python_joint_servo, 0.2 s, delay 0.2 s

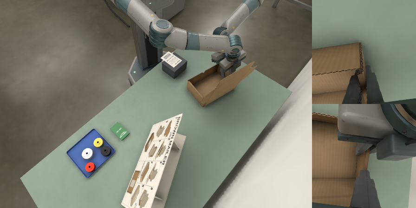R joints 89 -2 -101 61 98 -64 59, 699 159 89, 7 27 -96, -5 96 27, 0. L joints 93 32 -119 111 51 -64 97, 656 162 26, 47 3 -88, -6 100 0, 9. Torso joints 692. Base. Camera 1101 -507 1000, -43 18 -88, 47 88 -5
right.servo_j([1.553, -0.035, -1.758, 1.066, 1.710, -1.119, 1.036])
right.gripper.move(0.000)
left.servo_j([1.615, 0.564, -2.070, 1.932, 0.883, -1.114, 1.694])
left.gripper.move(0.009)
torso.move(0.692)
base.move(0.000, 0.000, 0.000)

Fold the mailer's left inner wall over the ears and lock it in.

right.servo_j([1.521, -0.048, -1.769, 1.028, 1.700, -1.110, 1.012])
left.servo_j([1.604, 0.559, -2.081, 1.918, 0.869, -1.099, 1.699])
left.gripper.move(0.006)
torso.move(0.690)
